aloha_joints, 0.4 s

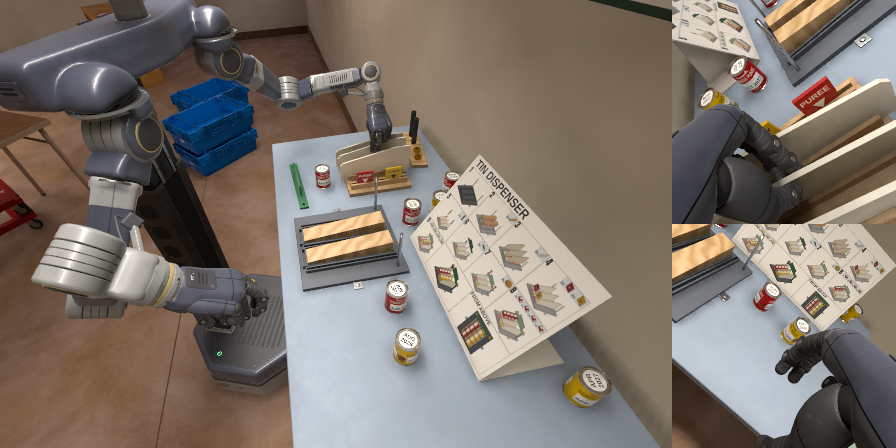R joints 91 49 -40 103 77 -111 -40, 336 -439 245, -1 0 -100, 86 51 -1, 59, tips 15 10 124, 24 83 125, 7 83 125, -10 40 66, -21 39 59. L joints 60 54 -58 66 80 -89 -75, 506 337 106, 0 1 -100, -34 94 0, 2, tips 15 -36 124, 24 -52 126, 6 -53 124, -10 -40 63, -21 -39 57. Torso joints 669. Base. Camera 579 -688 720, -16 70 -69, 98 17 -5
[1.041, 0.942, -1.018, 1.157, 1.393, -1.561, -1.308, 0.02, 0.015, -0.036, 0.124, 0.024, -0.052, 0.126, 0.006, -0.053, 0.124, -0.010, -0.040, 0.063, -0.021, -0.039, 0.057, 1.596, 0.851, -0.699, 1.800, 1.338, -1.931, -0.698, 0.61, 0.015, 0.010, 0.124, 0.024, 0.083, 0.125, 0.007, 0.083, 0.125, -0.010, 0.040, 0.066, -0.021, 0.039, 0.059, 0.669, 0.000, 0.000, 0.000]

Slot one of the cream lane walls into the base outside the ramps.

[1.038, 1.063, -0.967, 1.246, 1.473, -1.659, -1.168, 0.00, 0.016, -0.049, 0.120, 0.022, -0.043, 0.123, 0.006, -0.049, 0.123, -0.010, -0.040, 0.059, -0.021, -0.040, 0.054, 1.597, 0.849, -0.700, 1.800, 1.336, -1.930, -0.701, 0.61, 0.015, 0.010, 0.124, 0.024, 0.084, 0.125, 0.006, 0.084, 0.125, -0.010, 0.040, 0.066, -0.021, 0.038, 0.059, 0.670, 0.000, 0.000, 0.000]
